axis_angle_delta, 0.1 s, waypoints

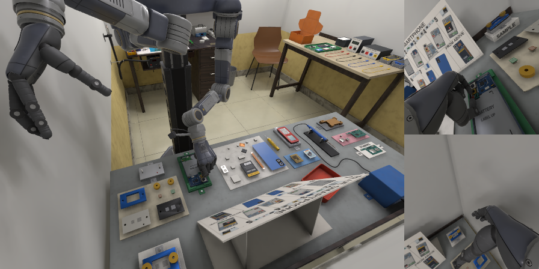R 613 -332 471, 38 43 -82, 58 -80 -15, 96, tips 15 -12 123, 21 106 124, 4 106 125, -13 107 122, -28 104 102. L 513 -57 16, 18 -1 -98, -98 -7 -18, 5, tips 17 -32 106, 18 -60 108, 6 -44 66, -10 -41 59, -22 -41 53. Base. Camera 933 -218 654, -69 25 -68, 34 94 1

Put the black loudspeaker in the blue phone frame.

right position: 0.1 0.0 0.1; rotation: 0.51 0.86 0.00 0.2
left position: 0.0 0.0 0.2; rotation: 0.13 0.61 0.78 0.6; gripper: 0.6; thumb: 0.0 0.0 0.0; index: 0.0 0.0 0.0; middle: 0.0 0.0 0.7; ring: 0.0 0.1 0.4; little: 0.0 0.1 0.2
base: -0.1 0.0 0.0
